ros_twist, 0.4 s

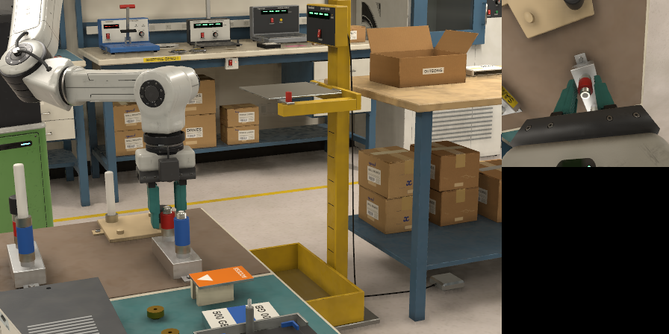R 913 -62 926, 0 0 -100, 36 93 0, 34. Base. Camera 2048 -702 1345, -79 57 -25, 59 81 -2

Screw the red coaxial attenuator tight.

twist: {linear: {x: 0.000, y: 0.001, z: 0.001}, angular: {x: 0.02, y: 0.00, z: 2.10}}
gripper: {position: 0.034}
cmd_vel: {linear: {x: 0.000, y: 0.000}, angular: {z: 0.000}}
